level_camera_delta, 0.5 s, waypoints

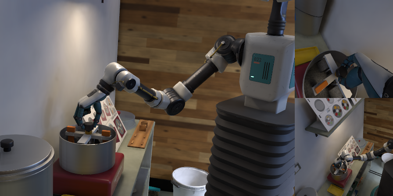R -189 444 1152, 0 100 -1, -91 0 -41, 28, tips 15 25 124, 24 69 125, 6 66 124, -10 41 57, -21 40 52. Base. Camera 692, 2 27 96, 100 -8 0

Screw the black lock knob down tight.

R504500500501629499485t506528490i498484496m500488495r499502499l500501499 B500500500
